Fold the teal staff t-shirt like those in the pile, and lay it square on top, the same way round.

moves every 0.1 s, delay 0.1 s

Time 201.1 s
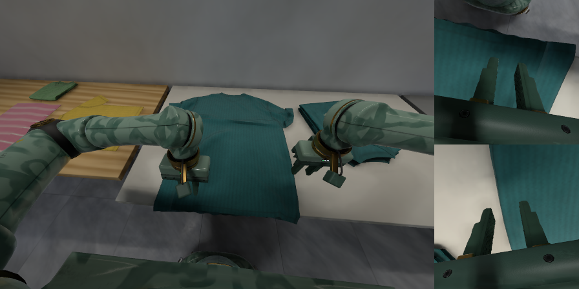C552 R563597304501600509400500508032e626538264 L483601285498598480400499508022e413560301

R506494551511500499508 L542500488498500499504e543504508
R506495552512500499500 L542500488498500499500e543504505
R506497551512500500504 L542500488497500499500e543504502
R505499550511500500500 L543501489e543504499
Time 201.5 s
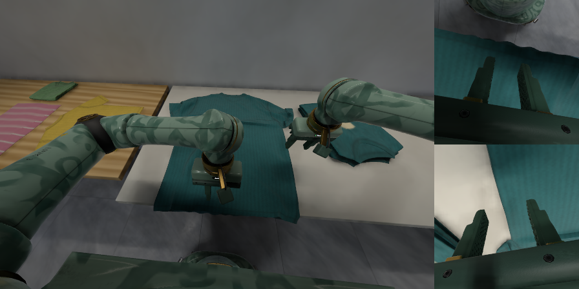C552 R566594327502597524400500508049e622539269 L501601280497597476400499508030e432561305

R505501550510500499503 L543503490e543504497
R505504550509500499500 L543505491e542505494
R504506550509500499503 L543506492500500499500e541506490
R504508549510500499500 L542508492e539507487
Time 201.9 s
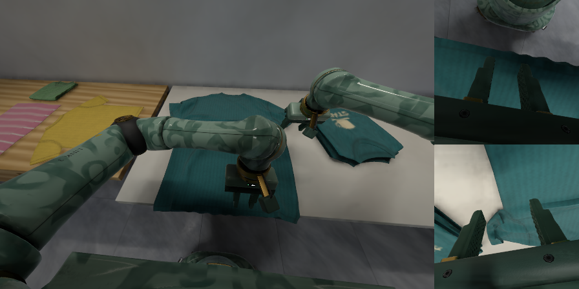C552 R568594349503593537400500508056e616543276 L520602276497597474400499508030e451562304

R503509548509500499500 L540509492e537507486
R502508539507500499500 L532508493e529506487
R502506527506500499500 L523506495e520505489
R501503514 L512503497
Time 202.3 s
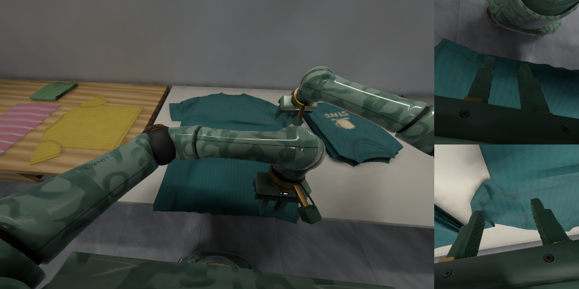C552 R570598369504588547400500508059e608547283 L537605273497596474400499509030e467564299

L504501498
hold
R499500499501500500500
hold
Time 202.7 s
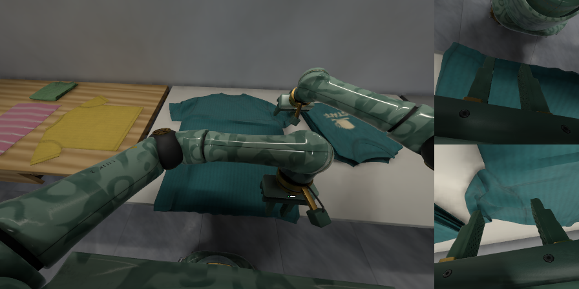C552 R570599372505587549400500508059e606548284 L540606272498597474400500508030e470565297

hold
hold
B503495500
B508488500
